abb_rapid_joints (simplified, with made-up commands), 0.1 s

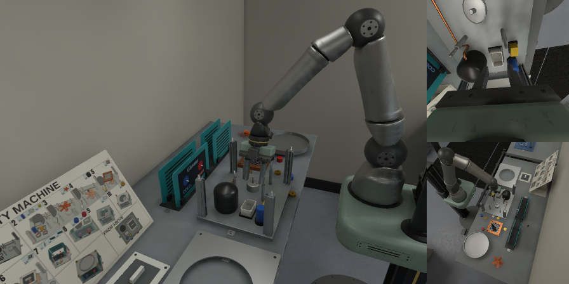R joints 0 14 16 126 18 37 94, 417 158 140, 1 27 -96, -100 5 0, 42. Torso joints 511. Base. Camera 174 906 671, 42 -79 -44, -90 -44 -5
MoveAbsJ [-0.2,13.6,16.1,126.0,18.2,37.4,94.2], v10, fine, tool0;
g_MoveTo 41.8;
Set_torso [510.7];
Set_base [0.0,0.0,0.0];

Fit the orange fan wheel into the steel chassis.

MoveAbsJ [4.9,10.9,12.3,124.3,19.8,41.8,93.3], v400, fine, tool0;
